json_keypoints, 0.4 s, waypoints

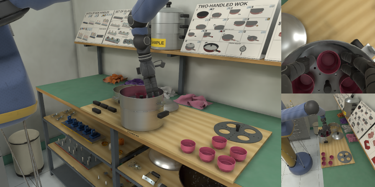R 687 -166 144, 15 -15 -98, -69 -72 1, 61, tips 0 -42 177, 15 40 179, -15 43 178. Camera -44 -806 473, 68 67 -31, 70 -71 0
{"arm": {"points": [669.8, -147.6, 261.0, 715.5, -136.4, 143.4, 659.4, -195.4, 144.1], "thumb": [0.0, -42.2, 177.2], "index": [15.2, 40.1, 178.6], "middle": [-15.2, 43.3, 177.9]}}

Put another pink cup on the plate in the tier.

{"arm": {"points": [666.6, -160.3, 320.4, 712.9, -146.6, 202.5, 653.2, -207.7, 202.9], "thumb": [0.0, -44.3, 176.2], "index": [15.2, 43.2, 177.6], "middle": [-15.2, 43.6, 177.9]}}
